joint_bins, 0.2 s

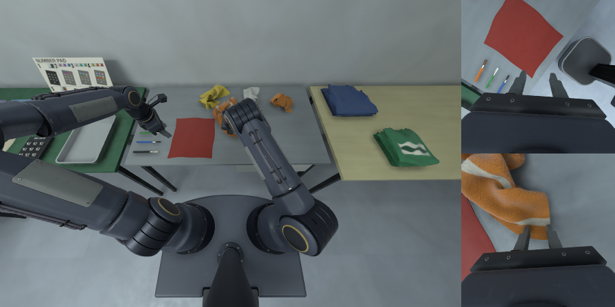R joints -33 85 -31 64 7 31 35, 612 -10 17, 25 -6 -97, -23 -97 0, 34. L joints 48 21 43 108 -31 48 -49, 445 286 263, 17 -17 -97, -85 -52 -6, 48. Torso joints 579. Base. Head 0 62. Camera 38 2 813, 47 0 -88, 0 -100 0

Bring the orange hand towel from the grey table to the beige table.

128 128 128 129 128 127 128 71 128 128 128 128 128 128 128 112 128 128 128 128 128 128
